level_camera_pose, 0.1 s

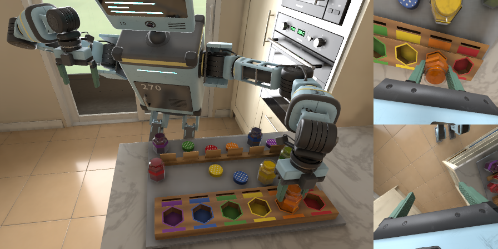R -379 353 762, 0 100 0, 98 0 -19, 110. L 290 526 405, 0 100 -1, 99 0 12, 50. Base. Camera 608, 0 58 82, 100 0 0
R405588440500600500598500481110 L572631351500600499599500512050 B500500500

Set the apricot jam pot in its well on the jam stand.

R405588441 L572634351500600499599500512043
